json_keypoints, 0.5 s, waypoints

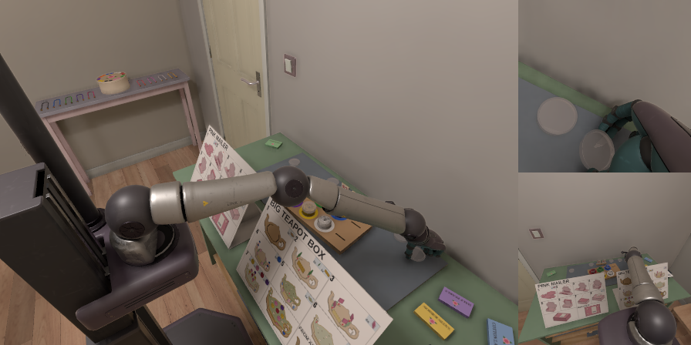R 782 -279 22, 0 0 -100, 98 -20 0, 49, tips 15 14 124, 23 79 125, 6 77 125, -10 40 65, -22 39 58. Base. Camera 113 -509 816, 36 70 -62, 86 -50 -7
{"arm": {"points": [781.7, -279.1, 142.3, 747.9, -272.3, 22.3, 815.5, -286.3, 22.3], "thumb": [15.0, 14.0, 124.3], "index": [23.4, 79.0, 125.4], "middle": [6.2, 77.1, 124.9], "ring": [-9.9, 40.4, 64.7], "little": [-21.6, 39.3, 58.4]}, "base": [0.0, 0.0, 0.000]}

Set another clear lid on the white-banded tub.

{"arm": {"points": [777.3, -273.5, 170.7, 750.6, -269.6, 50.8, 803.2, -277.5, 50.6], "thumb": [16.0, 26.6, 122.6], "index": [23.5, 70.9, 124.4], "middle": [6.2, 70.0, 123.9], "ring": [-9.8, 40.4, 59.2], "little": [-20.7, 40.1, 54.4]}, "base": [-0.1, 0.0, 0.000]}
